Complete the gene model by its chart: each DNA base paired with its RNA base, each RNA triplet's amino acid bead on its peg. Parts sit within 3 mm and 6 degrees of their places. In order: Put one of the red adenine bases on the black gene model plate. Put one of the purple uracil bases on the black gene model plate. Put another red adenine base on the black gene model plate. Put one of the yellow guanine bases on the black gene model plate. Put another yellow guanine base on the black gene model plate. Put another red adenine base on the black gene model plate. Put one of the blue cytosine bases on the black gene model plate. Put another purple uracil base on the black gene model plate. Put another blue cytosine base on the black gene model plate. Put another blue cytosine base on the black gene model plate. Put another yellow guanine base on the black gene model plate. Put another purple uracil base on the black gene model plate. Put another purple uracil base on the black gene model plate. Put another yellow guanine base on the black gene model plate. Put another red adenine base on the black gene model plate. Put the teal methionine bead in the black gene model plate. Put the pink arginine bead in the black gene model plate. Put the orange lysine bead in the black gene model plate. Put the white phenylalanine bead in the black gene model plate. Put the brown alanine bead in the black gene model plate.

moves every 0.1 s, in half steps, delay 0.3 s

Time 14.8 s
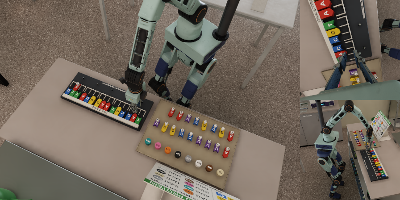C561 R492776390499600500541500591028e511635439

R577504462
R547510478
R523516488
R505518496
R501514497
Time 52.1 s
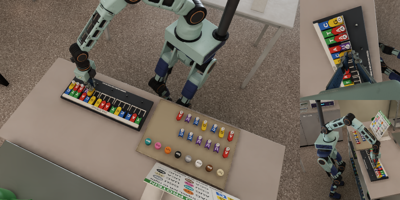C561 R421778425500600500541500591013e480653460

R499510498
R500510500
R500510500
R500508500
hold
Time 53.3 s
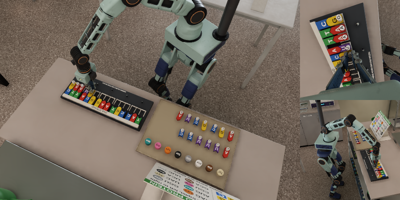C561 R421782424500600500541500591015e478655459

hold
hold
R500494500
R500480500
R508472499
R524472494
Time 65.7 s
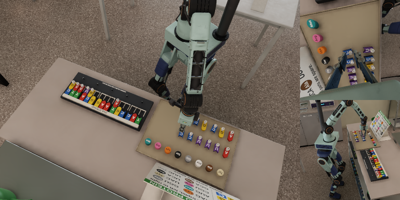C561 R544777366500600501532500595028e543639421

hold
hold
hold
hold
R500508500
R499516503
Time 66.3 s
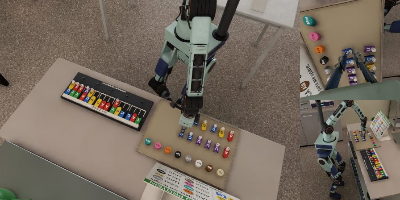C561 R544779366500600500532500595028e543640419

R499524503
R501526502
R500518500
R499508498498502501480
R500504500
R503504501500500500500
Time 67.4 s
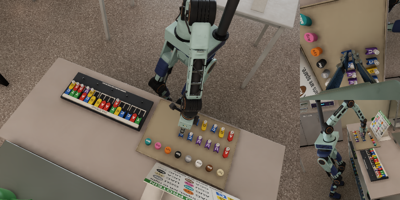C561 R544785366500600500532500595013e544643417

R498468501
R491448504e488468529
R479440511
R451448523
R429466537502502499500
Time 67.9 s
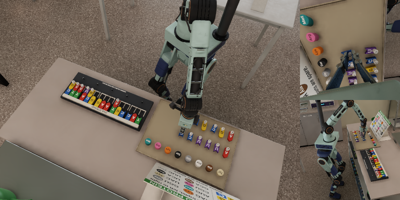C561 R543779366500600500532500595013e543639420

R410482543
R401492549
R400500552500502500500
R399500550
R401500549501502502500
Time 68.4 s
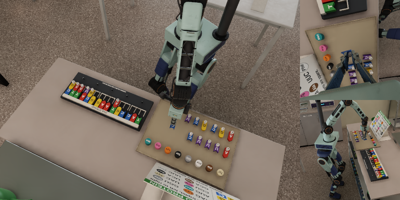C561 R526770374500600500533500594013e533632430

R399500550503504501500
R402500551
R400500552500502500500e445504534
R399500550500504500500
R401500549
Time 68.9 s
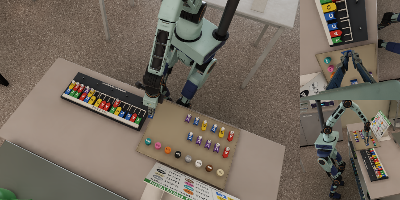C561 R496770389500600500535499594013e519631438

R403500548501504502500
R401500549
R399500550
R398500552500502500500
R401500549498504501500
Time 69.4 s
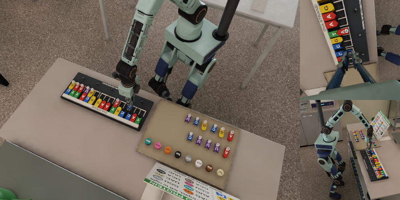C561 R471770401500600500538500592013e506634446

R403500548
R403502548501502502500e452530531
R403506548
R420512541501502502500
R441516530
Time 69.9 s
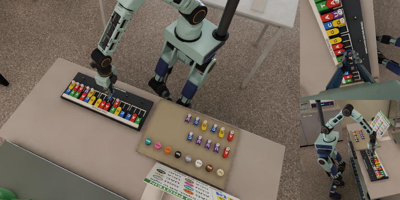C561 R444770414500600500540500592013e492641454

R470518515
R490520507
R500516500
R501512497
R499508498
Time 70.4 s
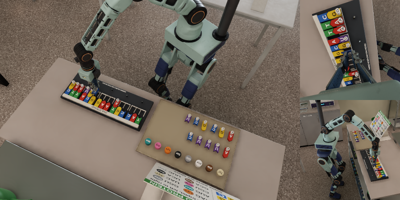C561 R427775422500600500541500591013e485648457

R500506500
hold
hold
hold
R500502500499502498500
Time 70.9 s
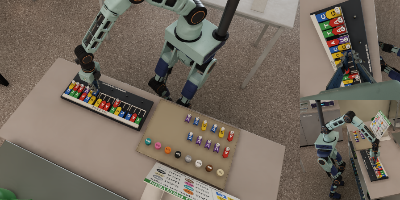C561 R428777422499600500541500591013e484649456

R500506500
R501510502
R500510500
R499510498
R498510496
R499512498
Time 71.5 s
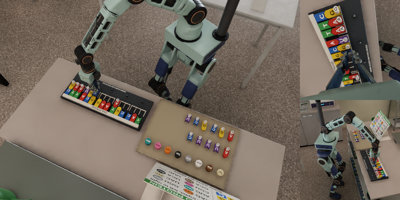C561 R428779422500600500542500591013e483650456

R500510500
R500508500
R500508500
R500506500
hold
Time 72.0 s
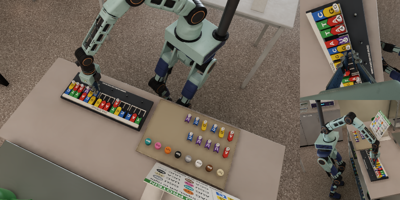C561 R427781422500600500542500591013e482652455

hold
R500502500500500500514
hold
hold
hold
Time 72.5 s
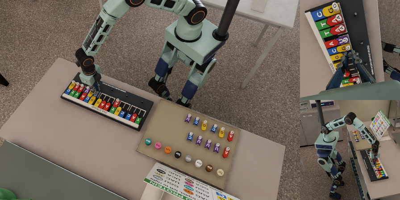C561 R427782422500600500542500591018e482652455

R500492500
R500480500
R509472496
R525474493
R552480484
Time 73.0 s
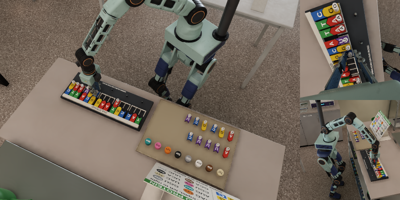C561 R427779421500600500542500591028e483651456

R577486478
R597492472
R603496471500502500500
R603500471
R603500471
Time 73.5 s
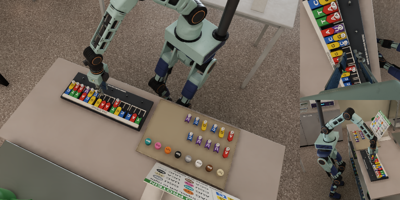C561 R444775417500600500542500591028e492641453

R604500468501502497500
R604500468e545478478
R607500469e547478478
R603500471500502500500e551480476
R605500470e553484475
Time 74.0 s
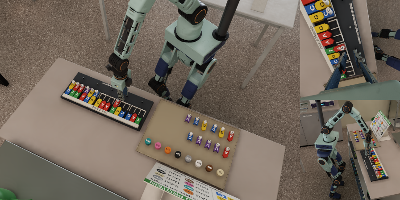C561 R472775409500600500543500590028e506633447

R605500470499502498500
R602500469499502498500
R604500468
R604500468502502499500
R603500471
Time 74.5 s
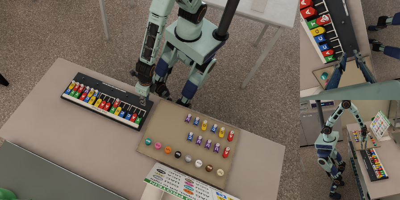C561 R501775402500600500545501589028e521629440

R603500471499502498500
R605500470
R603500471
R602500469
R598500471
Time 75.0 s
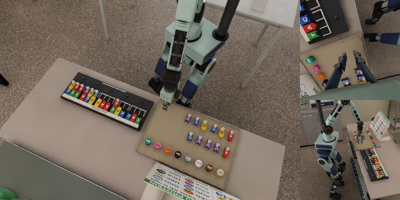C561 R532775393500600500546500589028e538628434

R583500475500500500500
R558506484e528508490
R533514490
R513516494
R504516498
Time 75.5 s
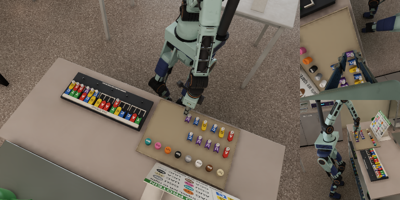C561 R553776387499600500547500588028e553629430

R500512500
hold
R500500500
hold
hold
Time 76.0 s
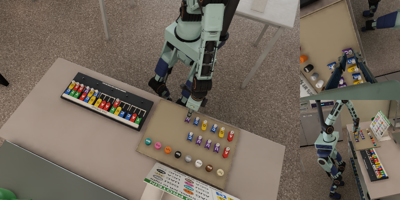C561 R555779387500600500547500588028e553632427

R500508500
R501516502
R501524502
R501524502500502500500
R500518500
R499508498500500500480
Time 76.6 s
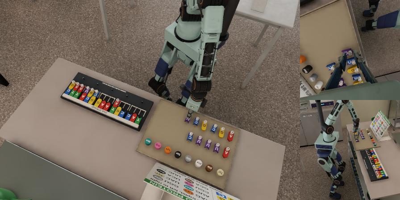C561 R555782387500600500547500588028e553634425

R500504500
R500504500
hold
hold
hold
